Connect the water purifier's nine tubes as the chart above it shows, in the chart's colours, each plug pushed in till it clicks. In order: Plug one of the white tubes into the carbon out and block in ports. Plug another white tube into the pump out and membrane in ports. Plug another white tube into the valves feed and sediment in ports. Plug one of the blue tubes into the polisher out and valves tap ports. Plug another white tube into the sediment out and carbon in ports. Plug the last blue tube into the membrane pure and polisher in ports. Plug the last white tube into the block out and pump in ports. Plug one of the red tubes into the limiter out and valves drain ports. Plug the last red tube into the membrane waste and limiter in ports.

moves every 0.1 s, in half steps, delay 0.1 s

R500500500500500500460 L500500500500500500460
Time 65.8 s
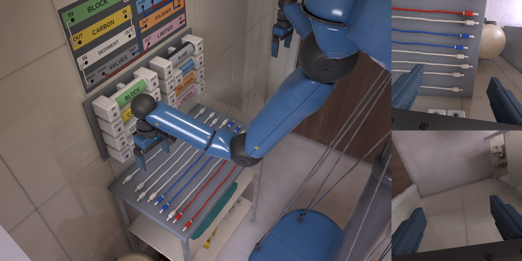C545 R591717595500600500433500426094e621673522 L459717433500600500433500426094e532680408

R491498488503500503460 L506506510503500505460
R479496468506502508460 L512514527509498514460
R461496438513504515500 L532514548517496523500
R443494409522506521500 L554506568522494528460
R431494391525506526460 L568494578524494528460
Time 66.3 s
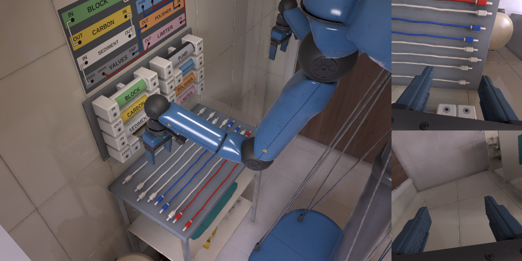C545 R582716583490599511431501428066e623681508 L465720444485598510435498424053e545685406

R428492387525506526460 L574484581525494526472
R430492393525506526500 L574482579523494524500
R431492398525506524500 L571482576521496523500
R440494412522506521500 L561482566518496519500
R453494427516504518500 L549484553515496514500
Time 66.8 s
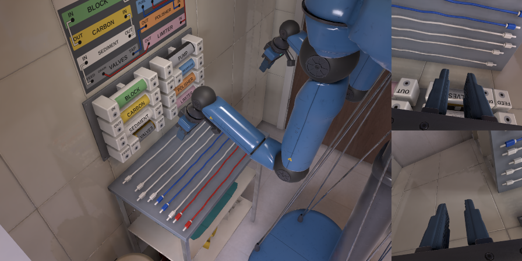C545 R564714554470589534426501432026e635688480 L485715465462588528440499420025e565688399

R465494449511502513500 L536490537512498511500
R477498466508500508500 L523494526506498508500
R488500483505500505500 L511498513503500503500
L503498505
L500500500500500500500
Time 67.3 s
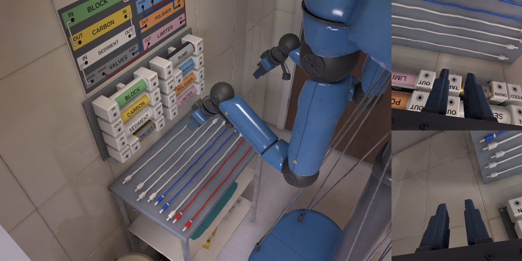C545 R558713545464584541425500433026e641688475 L491713471456584532441500420025e568688396

L500500500
hold
B500504503
B500515509
B500528517
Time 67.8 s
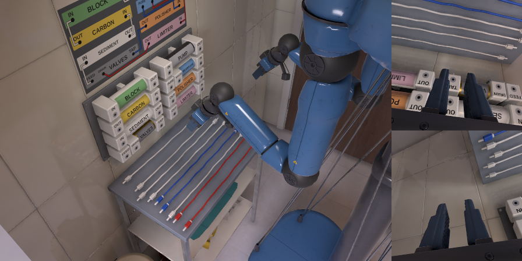C545 R556714544463584540426499432026e638688474 L489713468456584531442499419025e566688393

B500539523
B500544527
B500543526
B500536522
B500524516
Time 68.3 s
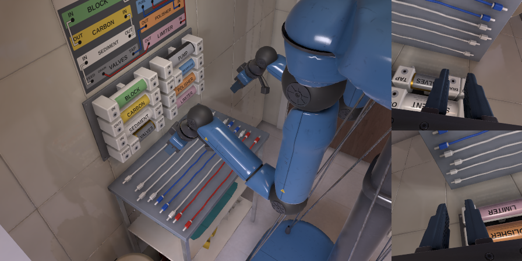C545 R529713519460584537433501426026e619688459 L469714437454584528449501414025e555688372

B500510508
R510502511
hold
hold
hold
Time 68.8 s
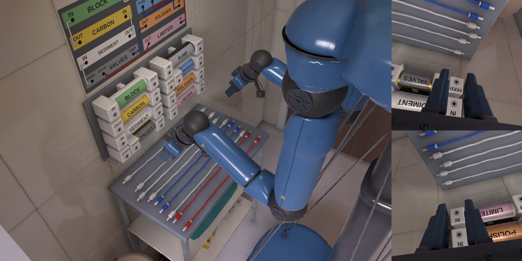C545 R528714518459584536434500425026e617688457 L469713435453584526451500413025e554688369

hold
hold
hold
hold
hold
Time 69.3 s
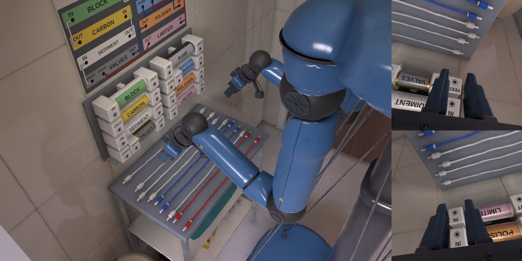C545 R527713517459584536434500425026e617688457 L468713434453584527451500413025e554688369

R500506500e500508500 L500506500e500508500
R499520498e500522500 L499522498e500522500
R499534498e500536500 L499536498e500536500
R500546500e502542499 L500546500e500542498
R500552502e502542499 L500552500e502542499
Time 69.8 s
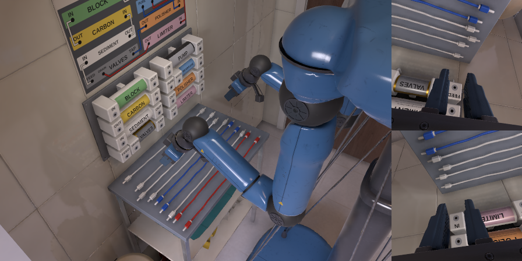C545 R527721517459584536434500425026e617695457 L468721434453584527451500413025e554695369

R502548500e502540499 L502548500e502540499
R502540500e500540500 L502540500e500540500
R500538498e500540500 L500538500e500540500
R500538498e500540500 L498536500e500540500
R500540500e500540500 L500538500e500540500
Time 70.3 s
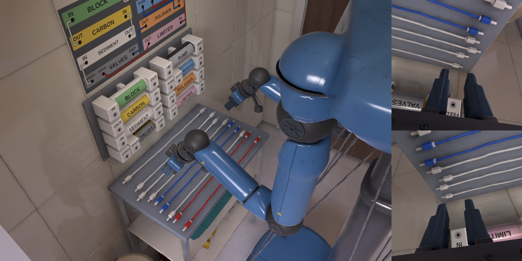C545 R527733517459584536434500425026e617706457 L468733434453584527451500413025e554706369

R500538500e500540500 L500538500e500540500
R500528500e498540501 L500528500e498540501
R500512500e496526501 L500512500e497526503
R500502500
hold
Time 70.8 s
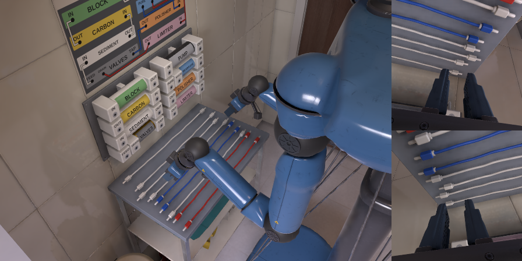C545 R527739517459584536434500425026e617714457 L468739435453584527451500413025e554714369

hold
hold
R496508507500510500500 L494508501500490500500
R491516514499522498500 L483516502499478498500
R485524519497536497500 L472524504499464496500
